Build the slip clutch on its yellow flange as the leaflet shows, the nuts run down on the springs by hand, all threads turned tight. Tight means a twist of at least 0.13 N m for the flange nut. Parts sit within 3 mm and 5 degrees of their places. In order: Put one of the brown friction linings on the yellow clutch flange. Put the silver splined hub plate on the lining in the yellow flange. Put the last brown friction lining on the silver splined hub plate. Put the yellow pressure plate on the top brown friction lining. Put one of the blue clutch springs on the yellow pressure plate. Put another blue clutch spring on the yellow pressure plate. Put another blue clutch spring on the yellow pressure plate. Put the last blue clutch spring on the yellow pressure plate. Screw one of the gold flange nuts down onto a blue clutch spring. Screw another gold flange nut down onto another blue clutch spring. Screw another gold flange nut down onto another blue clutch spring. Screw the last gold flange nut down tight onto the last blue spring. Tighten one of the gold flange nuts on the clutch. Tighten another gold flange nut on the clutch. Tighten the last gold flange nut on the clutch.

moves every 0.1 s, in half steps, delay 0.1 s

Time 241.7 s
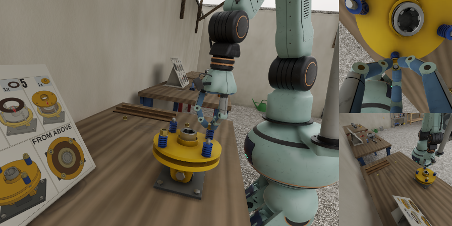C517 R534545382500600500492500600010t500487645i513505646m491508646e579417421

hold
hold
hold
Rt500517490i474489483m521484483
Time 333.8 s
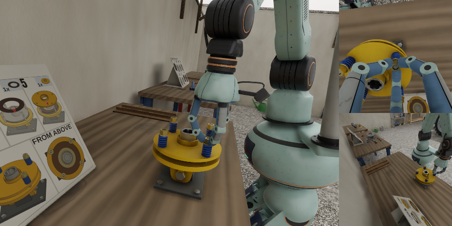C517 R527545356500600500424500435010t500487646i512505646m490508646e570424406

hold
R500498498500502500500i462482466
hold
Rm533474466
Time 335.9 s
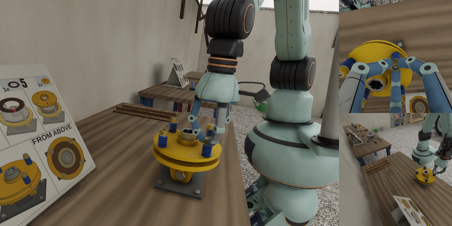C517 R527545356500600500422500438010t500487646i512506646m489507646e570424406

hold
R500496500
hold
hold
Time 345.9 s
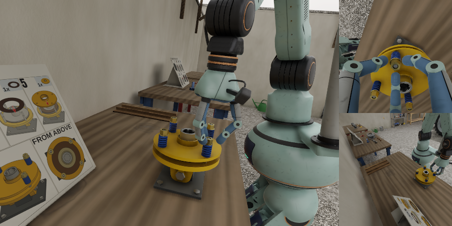C517 R527542356500600500403500523031t500476646i520511646m479512647e572423407

R477456541492472510500
R464468560491456516500
R458484571491448520500
R456500571499446516500
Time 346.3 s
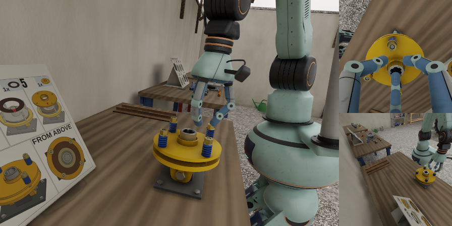C517 R521534365492599493400492499031t500477647i520512647m480512647e578418418

R454506572508442511500
R456508569514444499500
R458506567516452487500
R466510555513462483500
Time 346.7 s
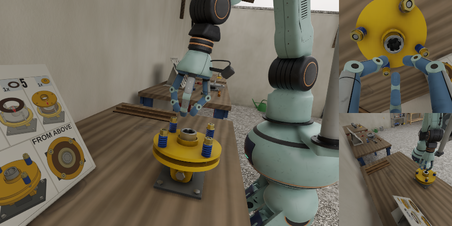C517 R510536383493600496411492455031t500477647i520512647m480512647e574419421

R478518537510474488500
R489516518507484493500
R497508507
hold
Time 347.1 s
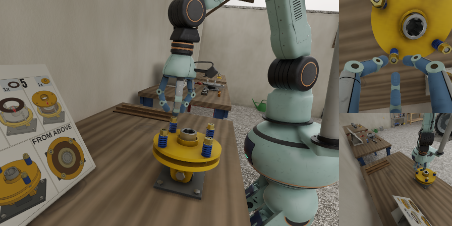C517 R507539388500600500418500443031t500477647i520512647m480512647e568422420

hold
hold
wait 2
R500502500
R500504500
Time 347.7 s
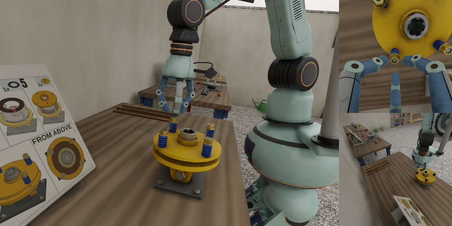C517 R507539388500600500418500443031t500477647i520512647m480512647e568422420

hold
hold
hold
R500510500
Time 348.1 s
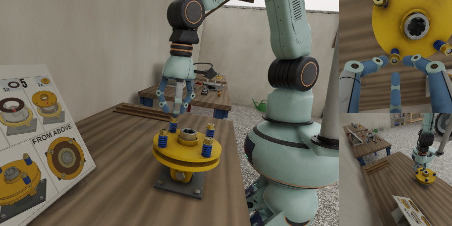C517 R508539388500600500418500443031t500477647i520512647m480512647e568422420

R500522502
R500526502500498500500
R500522502
R500512502
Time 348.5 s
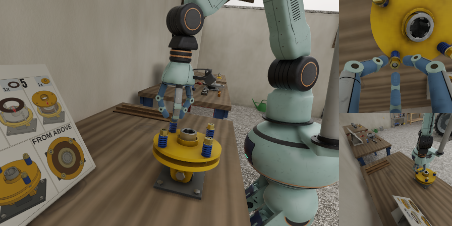C517 R508544388500600500418500442031t500477647i520512647m480512647e566424419

R500504500
hold
hold
Rt500512500i490494500m511494500
hold
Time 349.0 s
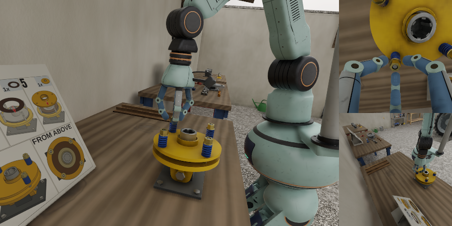C517 R508544388500600500418500442027t500479647i519511647m481511647e565424419

Rt500507499i494497499m506496499
R500500500t500508495i490494493m510494493
Rt500520487i477486482m524486481
Rt500530479i466480469m534480468
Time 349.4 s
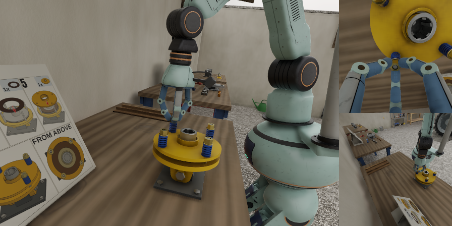C517 R508545388500600500418500442011t500486646i512507645m488507645e565424419

R500498500500518500500t500530478i466480468m535480467
R500498500500550500500
R500498500500552500500t500529479m534479467
R500498498500528500500i464482468m532477468
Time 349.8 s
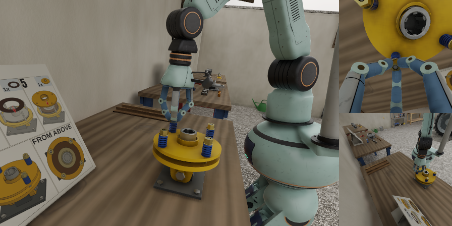C517 R508545389500600500406500465010t500487645i513504645m492509644e565424419

Ri463484468m530476470
hold
hold
Ri462485468m528475470
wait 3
Ri462486468m528474470
hold
hold
Rt501529479i461487468m527473470
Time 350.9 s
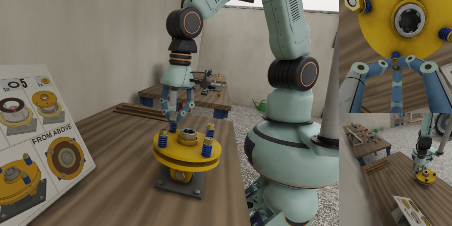C517 R508545389500600500405500468010t500486645i513504645m491508645e565424419

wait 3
Rt501530479i461488467m527472470
hold
hold
Rt501530479i460488467m526471470
Rt501530479
Rt501530479
Rt501530479i460489467m526471470
Rt501530479m526470470
Rt501530479
Rt502530479
Rt502530479i460489467
Rt502530479m525469470
Rt502530478m525469469
Rt502530478i460490467
Rt502530478
Rt502530478
Rt502530478m525469469
Rt502530478m525468469
Rt502530478
Rt502530478i459491467
Rt502530478
Rt502530478
Rt502530478
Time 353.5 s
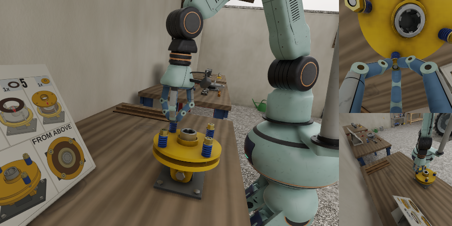C517 R508545389500600500405500468010t500486645i512505645m490507645e565424419

Rt502530478m524467469
Rt502530478
Rt502530478
Rt502530478i459491467
Rt502530478
Rt502530478
Rt502530478m524467469
R502498498500504500500t502530478
Rt503530478
Rt503530478i459492467m524466469
Rt503530478
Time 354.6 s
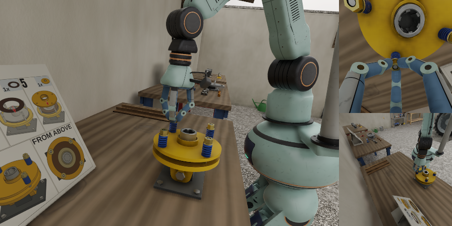C517 R508545389500600500405500469010t500486645i512506645m490507645e565424419

Rt503530478
Rt503530478
Rt503530478
Rt503530478
Rt503530478m523465468
Rt503530478
Rt503530478
Rt503530478i460489467m527470468
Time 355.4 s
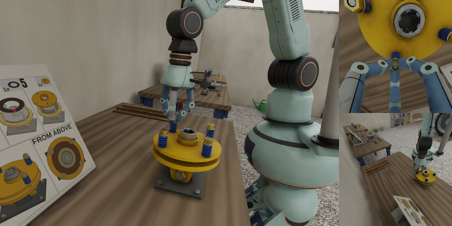C517 R508545388501600500405501469011t500488644i510509644m489489639e566424419

Rt500526482i471476469m532501478
Rt500515491i479476476m528507485
Rt500514491m527507485
Rm528506483
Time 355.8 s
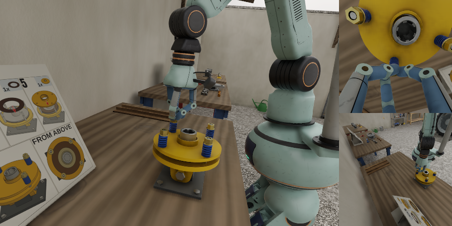C517 R510544386501600500405501469005t500500639i498511640m493482637e566423419

Rt500513489i480478476m528504480
R481504520t500505496i486482485m522508487
Rt500490503i504492499m505517500
Rt500479506i519501505m489526507
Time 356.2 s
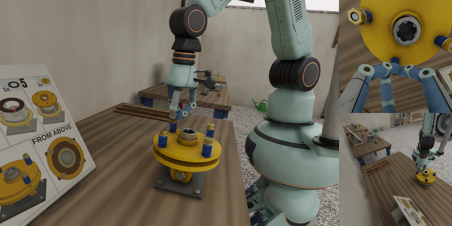C517 R510544386501600499405501469005t500499639i498510640m492482638e566423419

Rt500476507i521504507m486528509
Rt500479505i520505506
Rt500489503i514504504m491516505
Rt500499501i506500501m498507501
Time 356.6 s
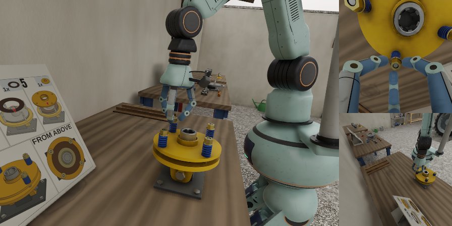C517 R507545389500600500405500470034t500473646i521513647m479510647e565424419

Ri501499500m500503500
Ri498499500
Rm501499500
Ri498500500
hold
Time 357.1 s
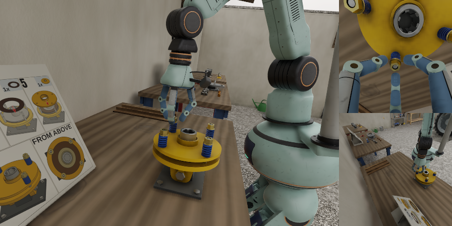C517 R508545388500600500405500470033t500476647i521512647m479512647e565424419

R500500500500494500500
R500500500500468500500
R500500500500444500500
R500500500500460500500
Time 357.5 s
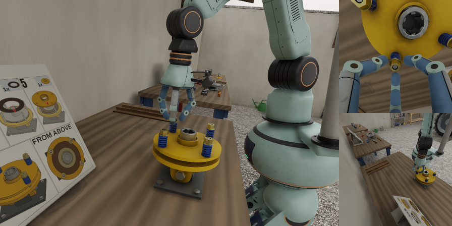C517 R508545388500600500416500446032t500476647i521512647m479512647e566424419

R500500500500486500500
hold
R500500500500500500500
Rt500506500i494496500m505497500
Rt500512500i489493500m511494500
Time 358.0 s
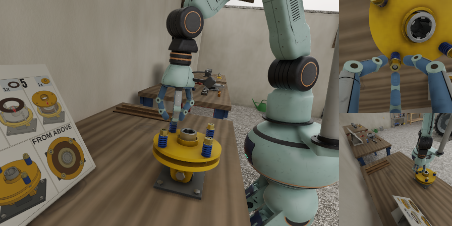C517 R508545388500600500417500444030t500477647i520512647m480511647e566424419

Rt500512500m511494500
Rt500505498i493496497m507496497
Rt500515492i481489487m519489488
Rt500526483i469482473m531482474
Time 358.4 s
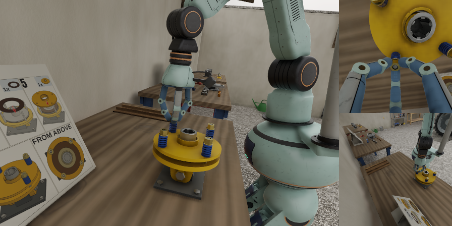C517 R508545388500600500417500444012t500485646i512507647m488507646e565424419

R500498500500502500500t500530479i464479467m535479467
R500498500500512500500t500531478i464479466m536479466
R500498500500522500500i464479465m536479465
R500498500500528500500
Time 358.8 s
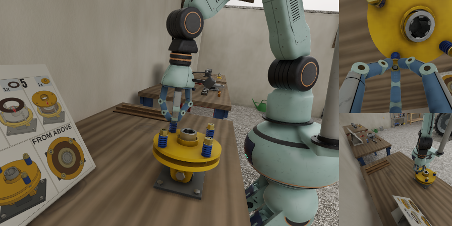C517 R508545388500600500413500451010t500487646i512506646m489508646e565424419

R500498500500528500500
R500498498500518500500
Ri462481465m533476466
hold
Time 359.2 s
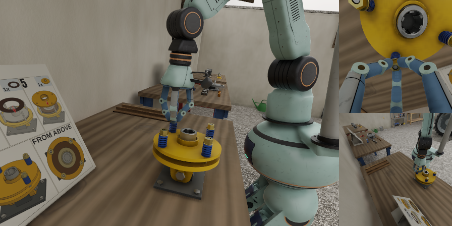C517 R508545389500600500407500463010t500487646i513505646m490509646e565424419

hold
R500498498500514500500
R500498498500528500500i461483465
R500498498502522500500
Rm531474466
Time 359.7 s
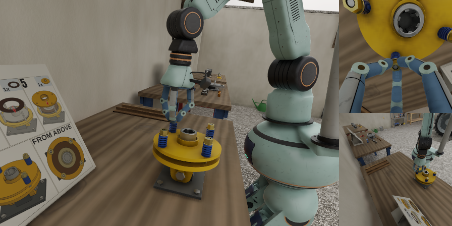C517 R508545389500600500403500475011t500487646i513504646m491509646e565424419

hold
hold
Ri460485465m531473466
R500498498500502500500
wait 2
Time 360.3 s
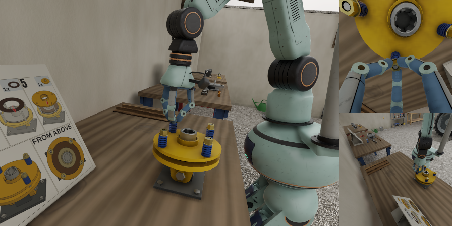C517 R508545389500600500403500477011t500487646i513504646m491509646e566424419

R500498498500502500500t501530479m530472466
Rt501530478i459486464
hold
R500498498500502498500
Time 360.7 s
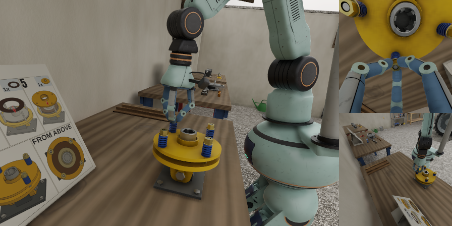C517 R508545389499600500403499478011t500487645i513504646m491509646e566424419

Rt501530479m530471465
R500498498500502500500
R500498498502504500500t501530479i458487464m529470465
hold
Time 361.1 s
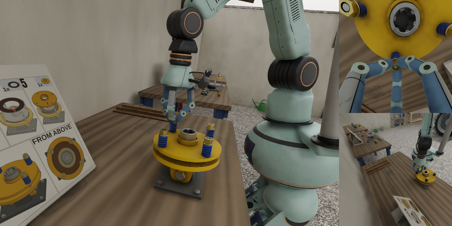C517 R508545389500600500402500479011t500487645i513504646m491509646e565424419

Rt501530479i458488464
R500498498500502500500t501530479m529470465
Rt501530479m529469465
R500498498500504500500t501530479
Rt501530479i458488464
Rt502530479
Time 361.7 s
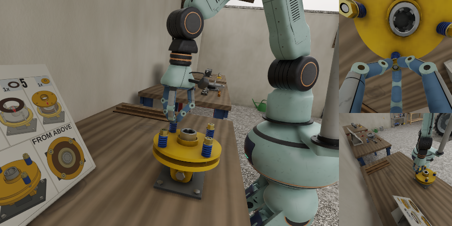C517 R508545389500600500402500480010t500487645i513504646m491509646e566424419

Rt502530479m528468465
R500498498500504500500t502530479i457489464
Rt502530479
Rt502530479m528468464
R500498498500504498500t502530479
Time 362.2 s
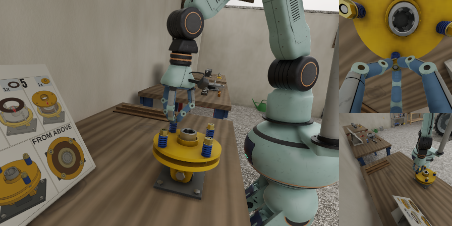C517 R508545389499600500402500481010t500487645i513505646m490508646e566424419

Rt502530479i457489464
R500498498500504500500t502530479m528467464
Rt502530479i458489464
Rt502530479
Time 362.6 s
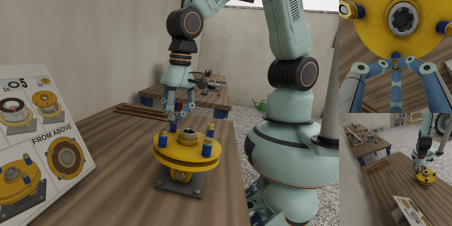C517 R508545389500600500402500482010t500487645i512505646m490508646e565424419

Rt502530479i457490464
Rt502530479
Rt502530479
Rt502530479
Rt502530479
R500498498500504500500t502530479m528467464
Rt502530479
Rt502530479i457490464m528467463
R500498498500504500500t502530479
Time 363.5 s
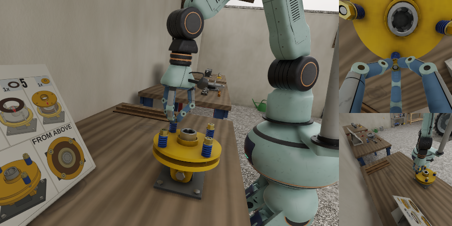C517 R508545389500600500402500483010t500487645i512505646m490508646e566424419

Rt502530479
Rt502530479m528466463
R500498498500504500500t502530479i457491464
Rt502530479
R500498498500504498500t502530479
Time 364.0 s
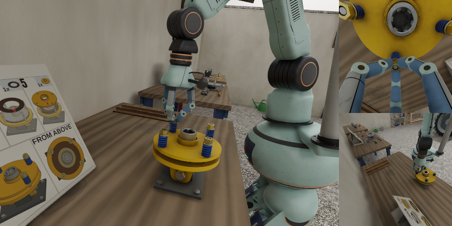C517 R508545389499600500401499484010t500487645i512505646m489507646e566424419

Rt502530479
R500498498500504500500t502530479
Rt502530479
R500498498500504500500t502530479
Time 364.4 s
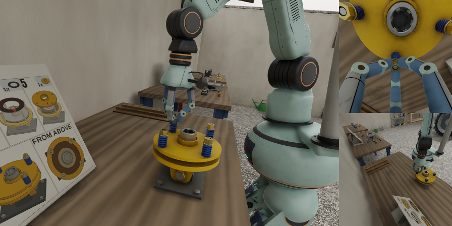C517 R508545389500600500401500484010t500487645i512506646m489507646e565424419

Rt503530479
R500498498500506500500t503530479
Rt503530479
Rt503530479
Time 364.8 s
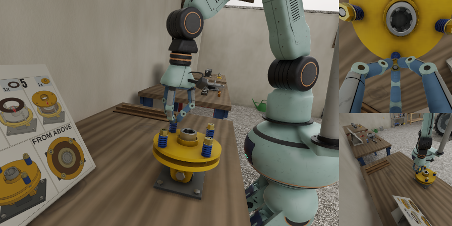C517 R508545389500600500401500485010t500487645i512506646m489507646e565424419

Rt503530479
Rt503530479i456492464
R500498498500506500500t503530479
Rt503530479
Rt503530479
Rt503530479
Rt503530479
Rt503530479
Rt502523485i463490472m526472471
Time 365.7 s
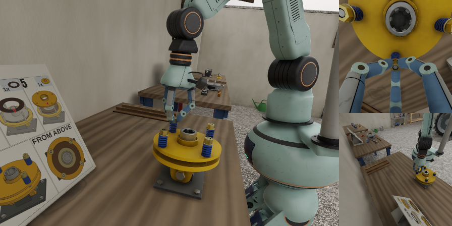C517 R508545389500600500401500487011t500486646i512506646m489507646e565424419

Rt501508496i487496494m510490493
R500496498t500499500i501501500m499500500
Rt500497500i502502500m497501500
Rt500496500i503504500m496502500
R500500500t500493500i507506500m492503500
Rt500493500i506505500m492503500
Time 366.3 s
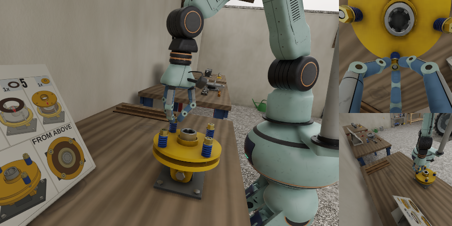C517 R508544388500600500401500488019t500482646i515508646m485509646e566424419

Rt500497500i504503500m495502500
R500496500m499501500
R500480500
R506464499500496502500
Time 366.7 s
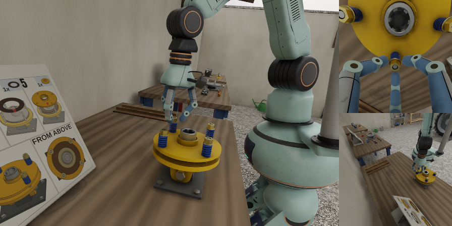C517 R508544388500600500401500488030t500477646i520511646m480512646e567423420

R529454491496480511500
R554454482493464518500
R570470485495452517500
R577492490499444508500
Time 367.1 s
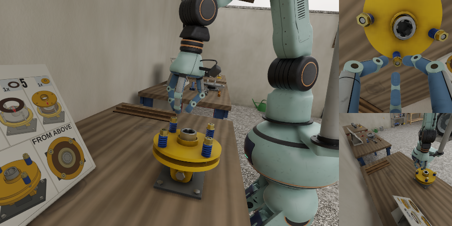C517 R515534386491600496405490470030t500477646i520512646m480512646e581416425

R575510486505446495500
R564520484511454484500
R546524483511466484500
R528524487506478489500
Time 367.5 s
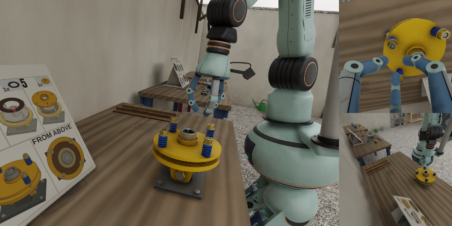C517 R531536383496600498423496436030t500477646i520512646m480512646e584416424

R513514495501488494500
R506504499500496498500
hold
hold
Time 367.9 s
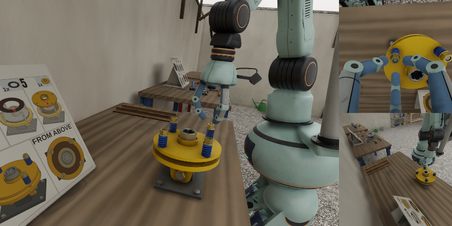C517 R534539382500600500428500430030t500477646i520512646m480512646e582416423

R498512500500502500500
R500522500500506500500
R500526500500506500500
R500522500500504500500
